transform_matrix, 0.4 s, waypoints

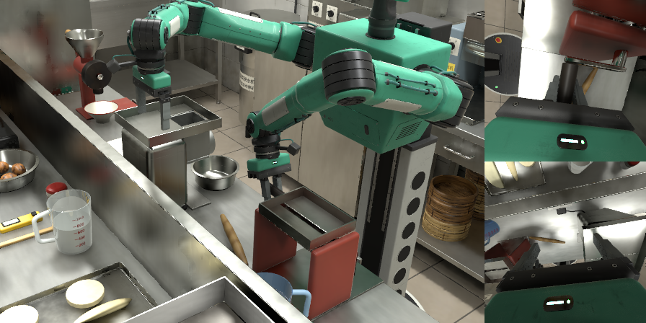R 671 -168 364, 0 0 -100, 0 -100 0, 110. L 437 39 138, 7 35 -93, 100 0 8, 25. Camera 1297 1030 967, -53 -70 -48, -81 59 3
right matrix: 1.000 0.000 -0.001 0.671 0.000 -1.000 -0.001 -0.168 -0.001 0.001 -1.000 0.364; gripper: 0.110
left matrix: -0.026 0.997 0.071 0.437 0.937 0.000 0.349 0.039 0.348 0.075 -0.935 0.138; gripper: 0.025

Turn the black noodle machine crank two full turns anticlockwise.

right matrix: 1.000 0.000 -0.001 0.671 0.000 -1.000 -0.001 -0.169 -0.001 0.001 -1.000 0.363
left matrix: -0.027 0.998 0.063 0.492 0.937 0.003 0.349 0.039 0.348 0.068 -0.935 0.076; gripper: 0.000
